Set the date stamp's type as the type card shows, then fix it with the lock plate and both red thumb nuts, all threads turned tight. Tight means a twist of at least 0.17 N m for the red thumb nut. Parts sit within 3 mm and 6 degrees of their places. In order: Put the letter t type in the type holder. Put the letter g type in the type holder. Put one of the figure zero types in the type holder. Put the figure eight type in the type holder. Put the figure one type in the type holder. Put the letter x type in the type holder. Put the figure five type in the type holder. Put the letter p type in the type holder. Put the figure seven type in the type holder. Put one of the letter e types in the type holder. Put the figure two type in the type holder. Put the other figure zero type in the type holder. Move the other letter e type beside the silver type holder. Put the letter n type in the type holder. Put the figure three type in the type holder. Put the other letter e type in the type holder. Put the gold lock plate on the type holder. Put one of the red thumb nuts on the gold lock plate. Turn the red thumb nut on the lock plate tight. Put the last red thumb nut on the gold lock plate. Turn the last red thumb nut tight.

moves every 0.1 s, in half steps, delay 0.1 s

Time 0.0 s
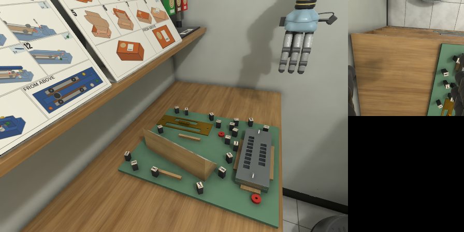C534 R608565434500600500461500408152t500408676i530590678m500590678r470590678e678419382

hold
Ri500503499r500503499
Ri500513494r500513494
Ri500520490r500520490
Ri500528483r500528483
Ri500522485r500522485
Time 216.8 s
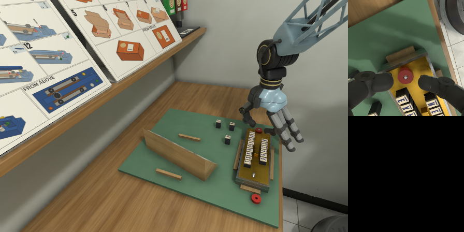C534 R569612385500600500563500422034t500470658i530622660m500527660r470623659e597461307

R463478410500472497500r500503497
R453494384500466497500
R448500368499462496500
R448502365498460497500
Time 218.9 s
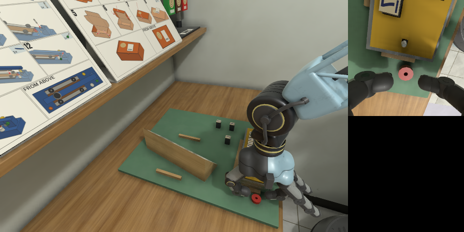C534 R546620323504600499597496476034t500470658i530622659m500527660r470622659e604467274

R501516502
R500508500
R500502500
hold
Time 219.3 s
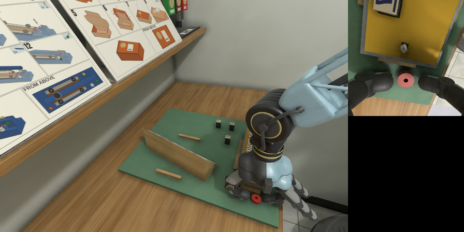C534 R546622323504600499597496476034t500470658i530622659m500527660r470622659e604468274

hold
Rt500501500i500503498r500502498
Rt500505500m500496500
hold
Rm500496500r500503497
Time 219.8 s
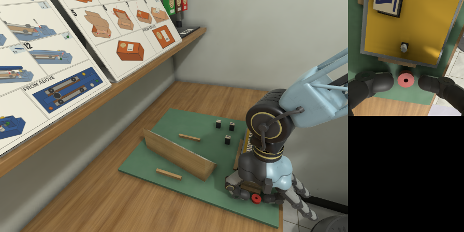C534 R546622324504600499597496476032t500471658i530624658m500527660r470621660e604468274

Rt500503500m500496500
Rm500496500
Rt500503500m500496500
Rt500503500m500496501
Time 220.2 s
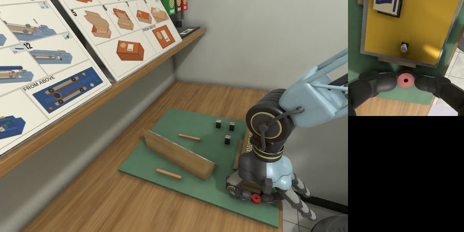C534 R546622324504600499597496476023t500475658i530625657m500522660r470621661e604468274

Rt500504500m500496501
Rt500500499m500499499
Rt500501498i500497503m500497497r500502498
Rt500502498i500493506m500494496r500498502
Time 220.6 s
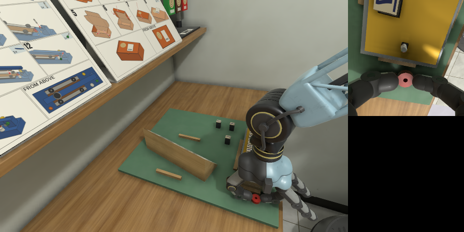C534 R546622324504600499597496476019t500477658i530625657m500519660r470621661e604468274

Rt500502499i500493506m500496498r500496503
Rt500502499i500492506
Rt500503499i500492506m500497500r500498502
Ri500492505r500496503
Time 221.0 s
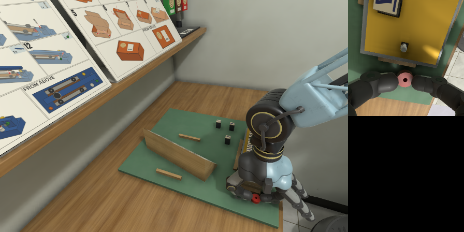C534 R546622323504600499597496476017t500477657i530616664m500518658r470616664e604468274

Ri500493504r500495503
R501490502i500496503r500497502
R500476503m500496499r500497502
R500450510500494500500t500503499i500499501m500495498r500496502
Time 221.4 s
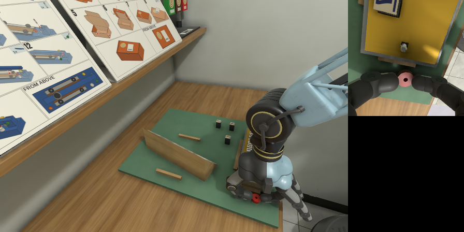C534 R546622324504600499597496476017t500478657i530609669m500518660r470612667e604468274

R503428518500488500500i500496502m500494497r500495503
R506430531499482498500t500504499i500496502m500493497r500494503
R508450542499478498500i500494503m500492497r500492504
R506480546500476500500t500505498i500492504r500492505
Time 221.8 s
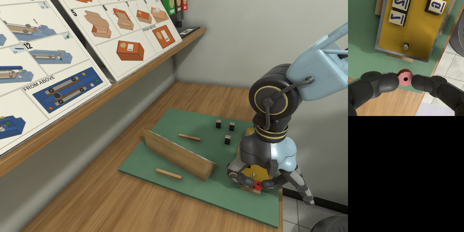C534 R547608328504600499599496485016t500478658i530605671m500518660r470606670e608458278

R506498544500476500500i500492504m500492496r500493504
R507510532502480499500i500494503r500494503
R503510523502488499500
R500506510500494500500
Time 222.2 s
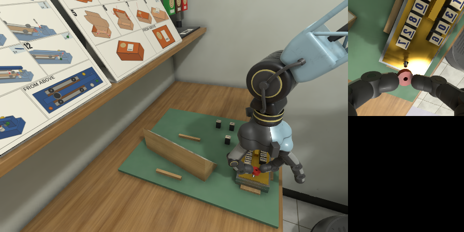C534 R548608336504600500600496500016t500478658i530597675m500517660r470598675e607457283

hold
R501500502i500498501r500498501
hold
hold
R500500500501500494500
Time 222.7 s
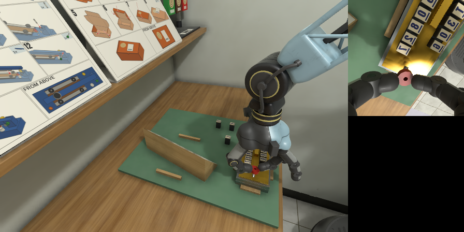C534 R548609337504600500600496502016t500478658i530595676m500517660r470595676e606457284

R500500500503500488500
R497502500505500484500
R497504500506500482500
R500506500506500488500
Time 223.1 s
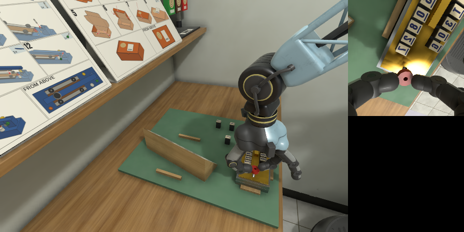C534 R548609337511599502599489502016t500478658i530595676m500517660r470595676e605461281

R500508500
R501510502
R501510502
R500512500
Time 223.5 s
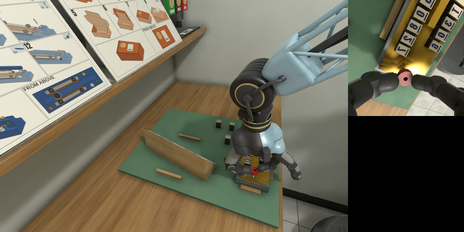C534 R548610337517599504599483502016t500478658i530595676m500517660r470595676e603465279

R500510500
R500510500
R500510500
R500508500
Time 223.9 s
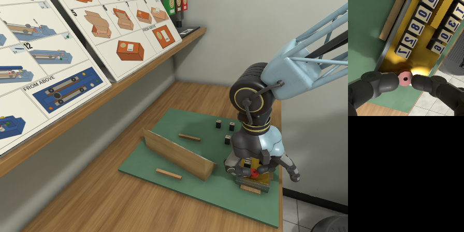C534 R548612337516599504599484502016t500479657i530595676m500518660r470595676e602467279

R500500500
hold
Rt500504499m500490495
hold
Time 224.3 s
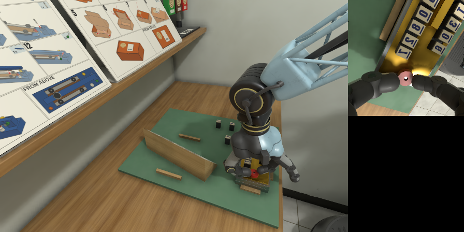C534 R548612337516599504599484502016t500479657i530595676m500518660r470595676e602467279

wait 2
Rt500502499m500494497
Rt500501500m500499500
Rt500499500m500501500
hold
Rt500498500m500502500
Rt500498500m500502500
Rt500496500i500505497m500505500r500505497
Ri500516491r500516491
Ri500520488r500520488
Ri500519488r500519488
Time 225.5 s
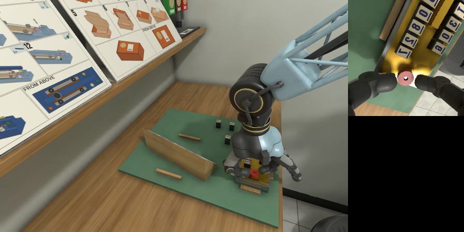C534 R548613337516599504599484502025t500475657i530604671m500523660r470604671e602467279

R501502502496500508500t500499501i500515489r500512492
R501508502492500526500i500510492r500509494
R503510510492500532500i500506495r500507495
R503504520i500504497
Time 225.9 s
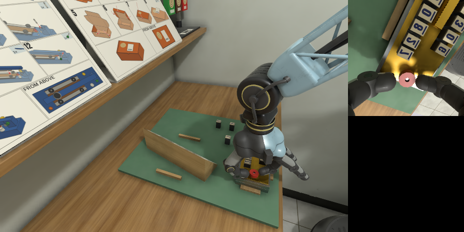C534 R548614338503600500600497502027t500474658i530622658m500524660r470623659e604460285

R496500521499500506500r500502498
R483500511
R483500498r500502498
R489500489
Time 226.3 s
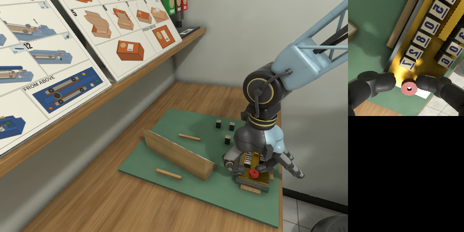C534 R546614340501600500600499502029t500474658i530625657m500525661r470622659e603460288

R494500479
R496500472m500496499
R495500471m500494498
R494500472m500492497
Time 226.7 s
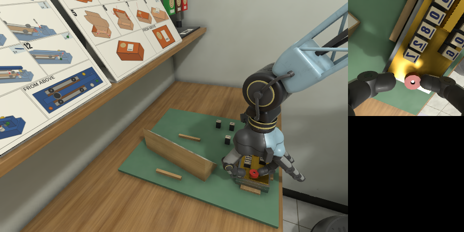C534 R545614336501600500600499502033t500474658i530625657m500530662r470622659e604460285

R504500479m500491497r500503497
R529500495m500490497
R541500511m500492497
R529500521m500499500
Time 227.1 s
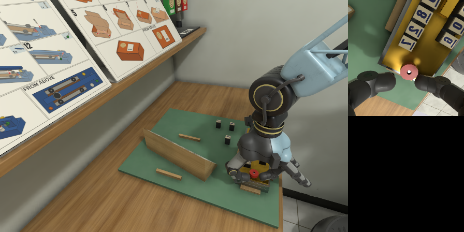C534 R549614334500600500600500502024t500473658i530625657m500520659r470622659e606457284

R510500523m500503501
R505502526t500503499
R508502529t500505498m500503501
R508502529
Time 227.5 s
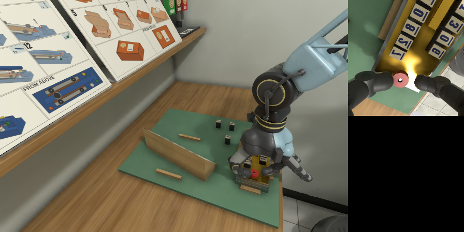C534 R550614338500600500600500503029t500470659i530625657m500523660r470622659e606457286

R498502520t500506498
R472502504t500506498
R460500491t500505498
R472500481t500501500
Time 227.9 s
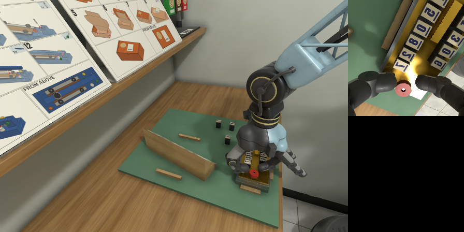C534 R546614341501600500600499502025t500476657i530625657m500524660r470622659e603460288

R490500477t500498501
R496500472m500496499
R495502471m500494498
R493500472m500492498
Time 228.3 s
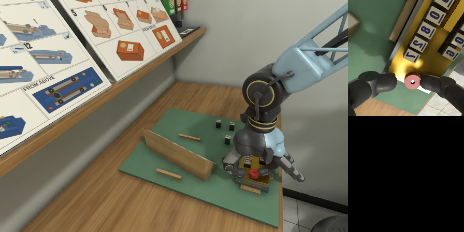C534 R545614336501600500600499502032t500475658i530625657m500530661r470622659e604460285

R505500481m500491497
R529500495m500491497
R541500511m500493497
R529498521m500499500
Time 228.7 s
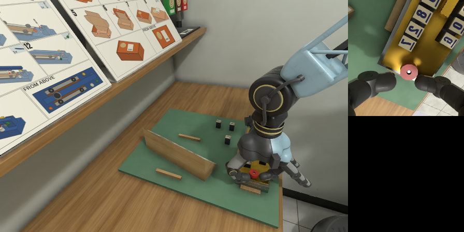C534 R548614334501600500600499502024t500474658i530625657m500521659r470622659e605459284

R508500524m500503501
R506502528t500503499
R508502529
R509502528t500505498m500501501
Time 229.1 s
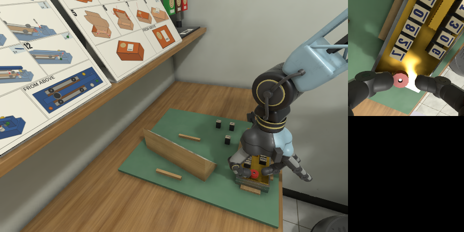C534 R550614339500600500600500503030t500470659i530625657m500523659r470622659e605457287

R498502520t500506498
R472502504t500506498
R460500491t500505498
R472500481t500501500
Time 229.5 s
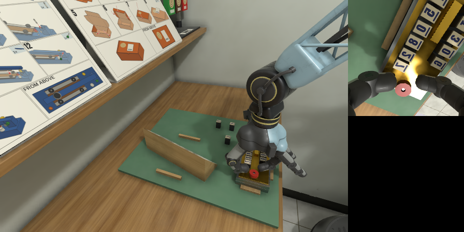C534 R546614341501600500600499502025t500476657i530625657m500524660r470622659e603460288

R490500477t500498501
R496500472
R494500472m500494498
R493500472
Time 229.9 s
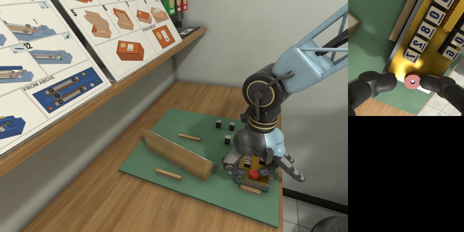C534 R545614336501600500600499502032t500474658i530625657m500530662r470622659e604460285

R505500481m500491497
R529500495m500491497
R541500511m500493497
R529498521m500499500
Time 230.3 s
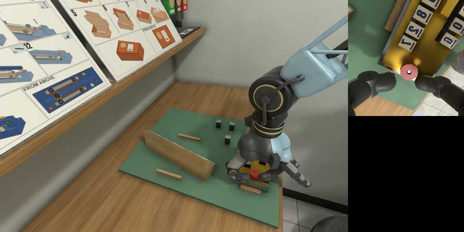C534 R549614334500600500600500502024t500474658i530625657m500521659r470622659e606457284

R508500524m500502501
R505502526t500503499m500503502
R508502529t500504498m500503501
R509502528t500505498
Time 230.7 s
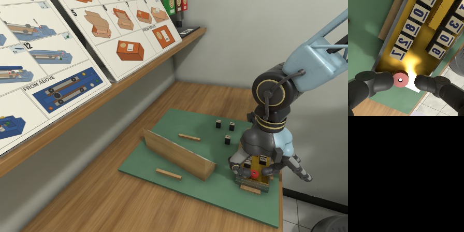C534 R550614338500600500600500503029t500470659i530625657m500523660r470622659e606457286

R496502521t500506498
R474502505t500507498
R460502491t500505498
R472502481t500501500
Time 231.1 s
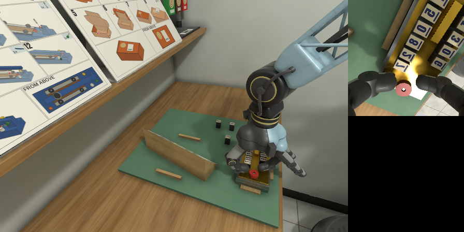C534 R546614341501600500600499502025t500476657i530625657m500524660r470622659e603460288

R490500477t500498501
R498498474t500498501m500496499
R495500471
R495500471t500499500m500492498
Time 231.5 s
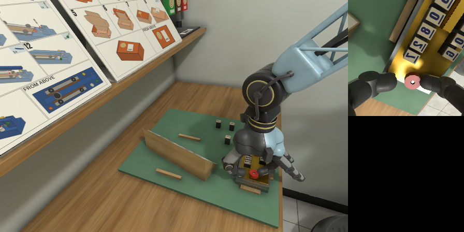C534 R545614336501600500600499502032t500475658i530625657m500530662r470622659e604460285

R505500481m500490497
R529500495m500490497
R540500509m500493497
R528498519m500499499
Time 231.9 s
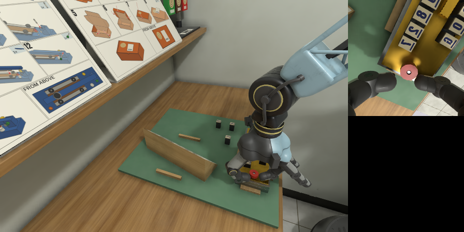C534 R549614334500600500600500502023t500474658i530625657m500520659r470622659e606458284

R508500524m500503501
R506502528
R508502529t500503499m500503501
R508502529t500505499
